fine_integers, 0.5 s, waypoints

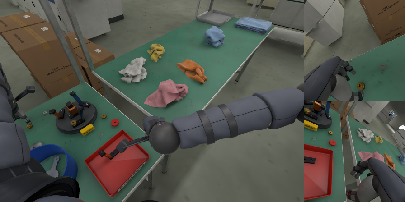R 364 119 949, 3 -2 -100, 82 57 1, 36, tips 15 21 124, 24 72 125, 6 72 125, -10 40 66, -21 40 59. L 277 743 872, -1 0 -100, -13 -99 0, 30, tips 15 -15 124, 15 -77 125, 6 -44 74, -10 -40 66, -21 -39 59. Base. Head 20 48. Camera 125 27 1440, 63 23 -74, 34 -94 0
36375,11886,94884,14369,27478,-80,3592,1492,2126,12414,2410,7228,12491,629,7208,12522,-1010,4038,6606,-2116,3952,5911,27724,74252,87225,31314,-2031,-80,3021,1523,-1536,12445,1525,-7732,12527,618,-4382,7374,-972,-4005,6617,-2078,-3905,5934,0,0,0,3506,8364

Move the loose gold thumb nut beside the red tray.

36318,11938,94869,14368,27484,-79,3587,1451,2070,12417,2408,7235,12489,626,7215,12519,-1014,4042,6624,-2086,3954,5910,26735,74239,86175,31360,397,-34,1824,1535,-2517,12344,1536,-6680,12429,620,-4378,7132,-987,-4006,6327,-2070,-3919,5727,-2,-3,1,3503,8364
